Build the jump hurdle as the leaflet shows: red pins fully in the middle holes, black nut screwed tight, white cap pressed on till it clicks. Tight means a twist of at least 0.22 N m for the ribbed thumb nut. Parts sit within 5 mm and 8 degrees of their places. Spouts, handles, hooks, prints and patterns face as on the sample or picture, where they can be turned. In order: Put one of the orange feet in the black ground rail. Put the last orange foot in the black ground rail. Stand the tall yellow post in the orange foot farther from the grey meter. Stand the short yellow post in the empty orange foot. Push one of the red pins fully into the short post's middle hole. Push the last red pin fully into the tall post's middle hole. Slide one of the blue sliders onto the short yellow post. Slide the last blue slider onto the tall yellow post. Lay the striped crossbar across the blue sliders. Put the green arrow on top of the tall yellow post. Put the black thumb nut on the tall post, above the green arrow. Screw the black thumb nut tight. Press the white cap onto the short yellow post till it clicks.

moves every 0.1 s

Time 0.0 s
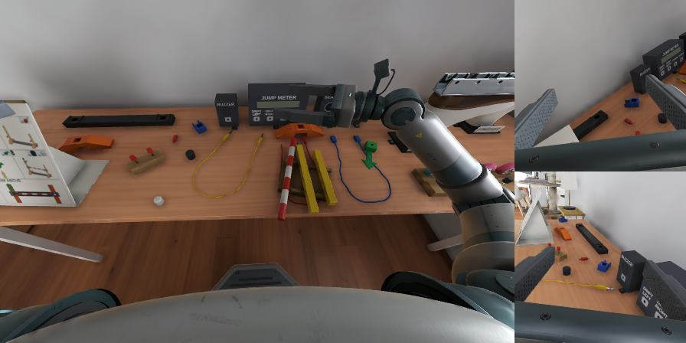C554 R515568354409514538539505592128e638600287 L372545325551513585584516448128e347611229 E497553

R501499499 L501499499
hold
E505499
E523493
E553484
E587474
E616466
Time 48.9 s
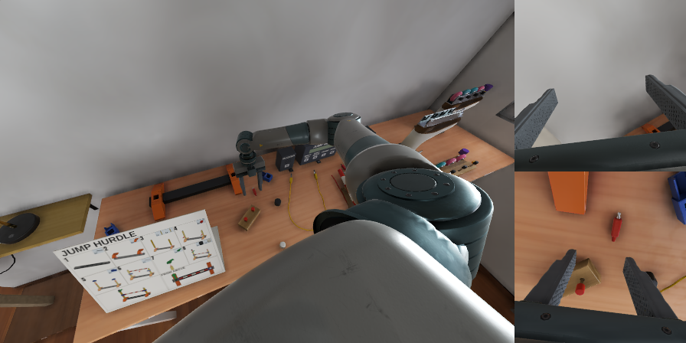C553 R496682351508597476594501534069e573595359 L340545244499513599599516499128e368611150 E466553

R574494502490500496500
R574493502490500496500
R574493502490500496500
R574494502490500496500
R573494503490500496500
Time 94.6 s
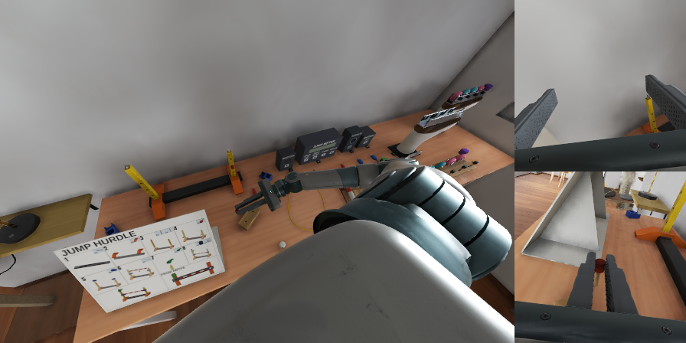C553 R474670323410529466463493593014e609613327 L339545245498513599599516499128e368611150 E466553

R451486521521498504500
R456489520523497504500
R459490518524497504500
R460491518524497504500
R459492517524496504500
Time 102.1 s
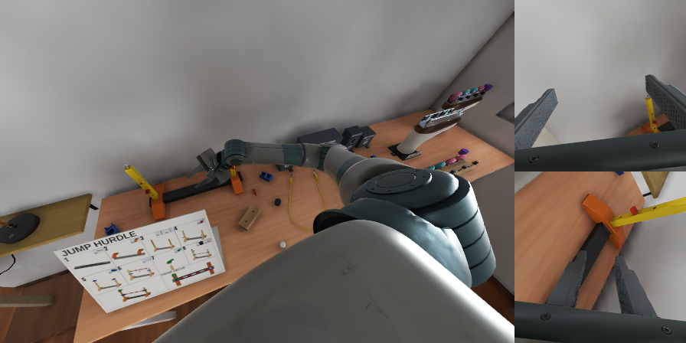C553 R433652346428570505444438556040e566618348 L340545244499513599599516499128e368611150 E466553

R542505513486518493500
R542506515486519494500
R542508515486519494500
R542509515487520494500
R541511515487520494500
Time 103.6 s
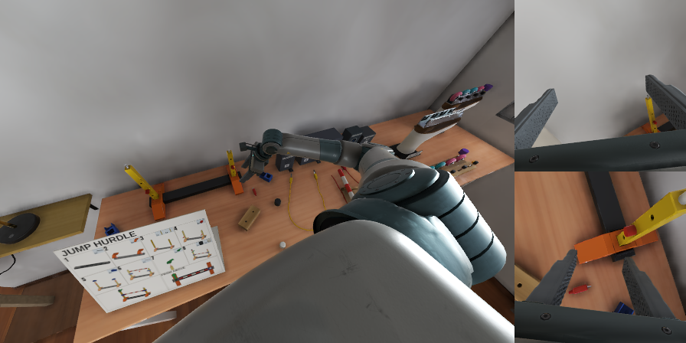C553 R483666366456589514512490599066e596611339 L340545244499513599599516499128e368611150 E466553

R541513517493523495500
R543514517493522495500
R548517520494522496500
R553520522494521496500
R554523523496518497500
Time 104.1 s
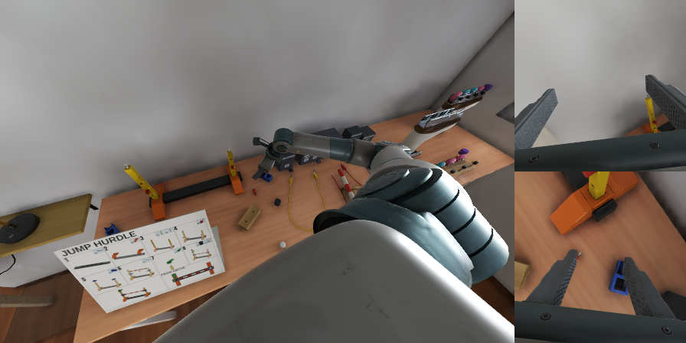C553 R501673373467593517542498591066e605606336 L340545244499513599599516499128e368611150 E466553

R550526521497513498500
R536526516
R521524510499503499500
R509516505
hold
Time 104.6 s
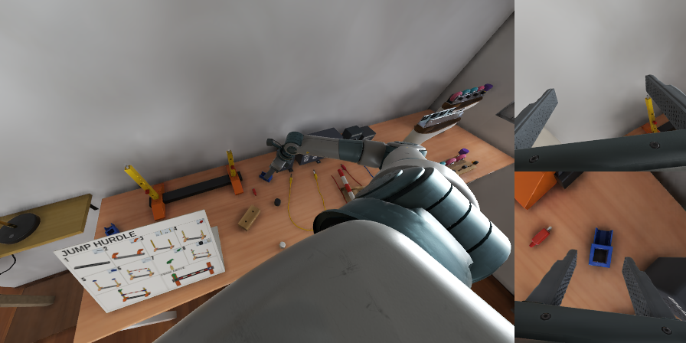C553 R515683380471594518552500585066e610604333 L340545244499513599599516499128e368611150 E466553

hold
hold
hold
R499507501501501500500
R497516503
R495523503
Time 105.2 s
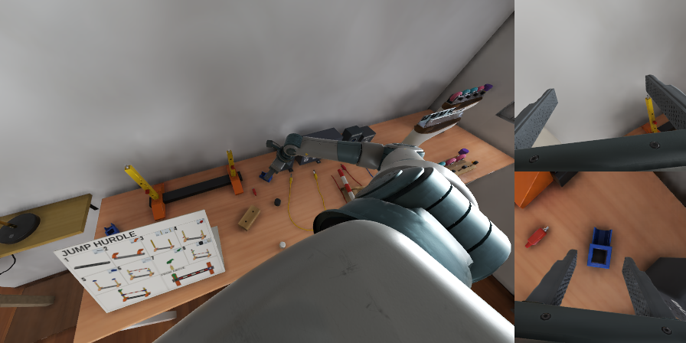C553 R515686380472594518553499585066e609606332 L340545244499513599599516499128e368611150 E466553

R495525503
R496523502
R498519501
R499512500
hold
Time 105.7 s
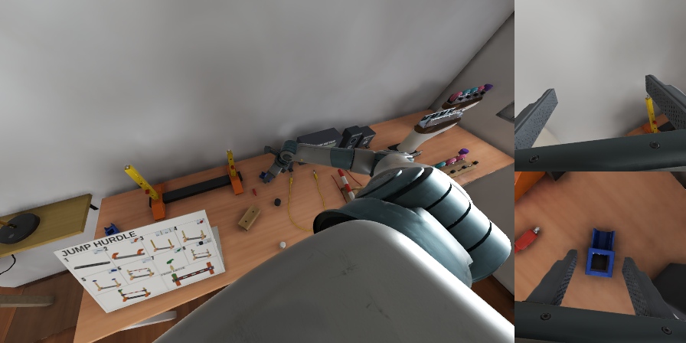C553 R513695381472594518553499585066e606611331 L340545244499513599599516499128e368611150 E466553

hold
R500500499500500501460
R500499499500500501460
R500499499500500500460
R501499500500500500490
R501499500500500500490
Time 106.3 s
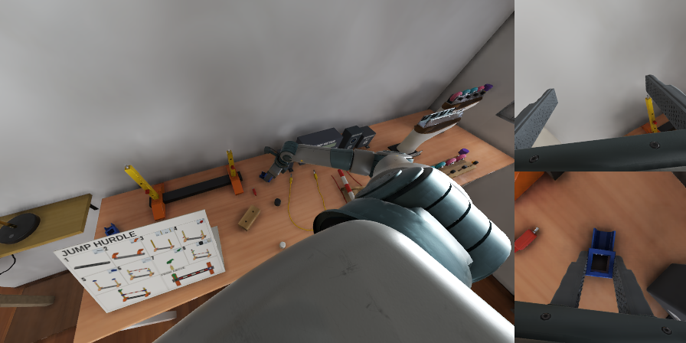C553 R513695381471594519553500585035e606611331 L340545244499513599599516499128e368611150 E466553

R501499500500500500490
hold
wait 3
R500490499
R499479499
R494464500500498500500
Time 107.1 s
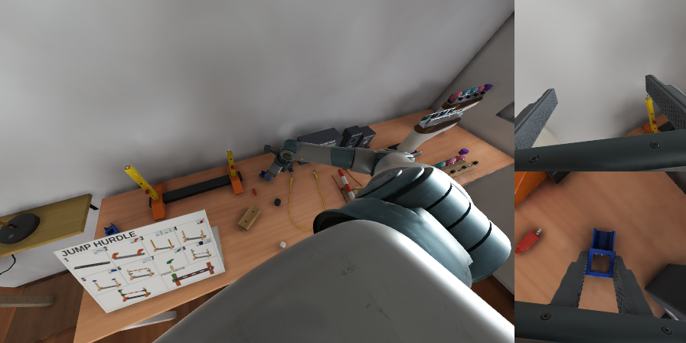C553 R513692381471594519553499585035e606610331 L340545244499513599599516499128e368611150 E466553

R489453500500495499500
R482445499500488499500
R478441498499482498500
R476441498499478498500
R476442498499476498500
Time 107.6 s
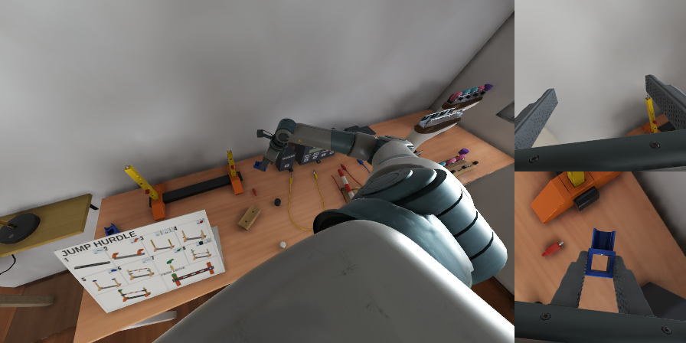C553 R504669381470595512535499594035e604603339 L340545244498513599599516499128e368611150 E466553

R474443497499475499500
R473444497499475500500
R472445497499475500500
R470446497499475501500
R467448498499475501500
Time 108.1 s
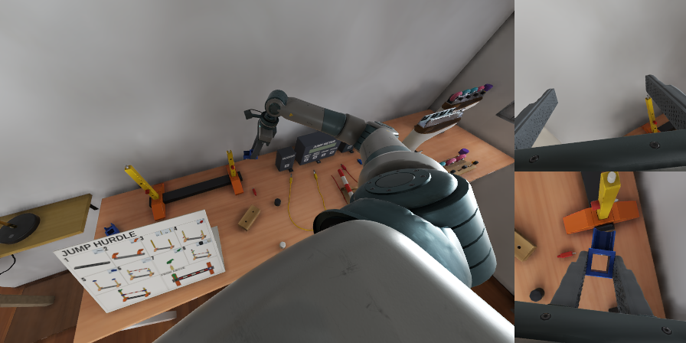C553 R494649380469595501503500600035e593598349 L340545244498513599599516499128e368611150 E466553

R463451498499476502500
R455457498499476502500
R449464498499478502500
R446479498500483502500
R450493499500489502500
